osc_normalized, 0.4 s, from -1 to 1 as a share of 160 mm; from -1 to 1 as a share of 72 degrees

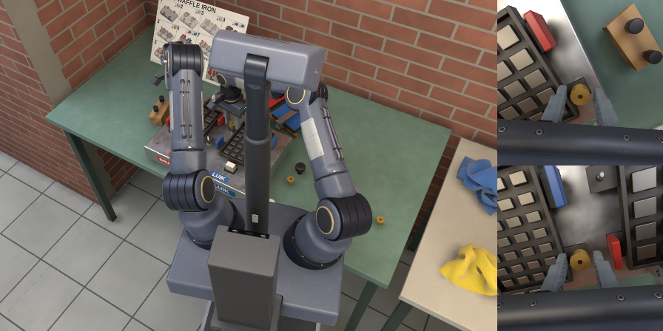R 496 195 938, 0 0 -100, 45 89 0, 35. L 560 397 940, 0 0 -100, 76 64 0, 36. Base. Camera -560 -105 2096, 60 14 -79, 21 -98 -1

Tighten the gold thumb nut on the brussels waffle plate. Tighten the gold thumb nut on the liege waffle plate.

[-0.001, 0.000, 0.000, 0.001, -0.004, 0.105, 1.00, 0.002, -0.002, -0.001, 0.002, -0.005, 0.105, 0.96, 0.000, 0.000, 0.000]
